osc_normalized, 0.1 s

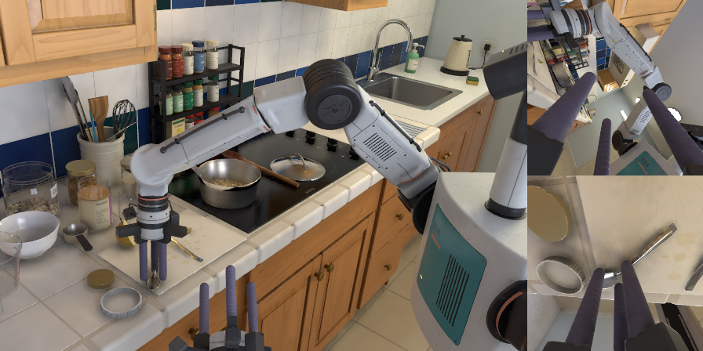R 691 -194 930, 0 17 -99, -1 -99 -17, 31. L 540 2 1058, 0 -88 47, 0 47 88, 82. Camera 598 690 1618, -13 -89 -44, -99 11 8

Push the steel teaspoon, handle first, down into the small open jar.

[0.001, -0.002, -0.001, 0.000, -0.011, 0.000, 1.00, 0.000, 0.000, 0.000, 0.000, 0.000, 0.000, -0.41]
